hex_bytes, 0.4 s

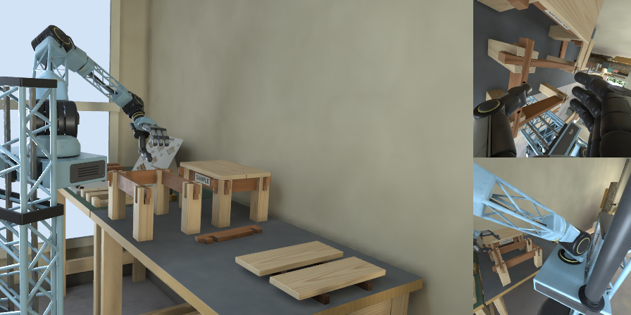R -346 275 1963, 50 66 -57, 52 -75 -42, 78, tips 0 -52 176, 30 50 178, 0 50 178, -30 49 178. Base. Camera 565, 1 15 99, 100 -5 0

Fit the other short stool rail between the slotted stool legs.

7FFB9BA76B328E27957C3800800800800800800800800800800800800800800800
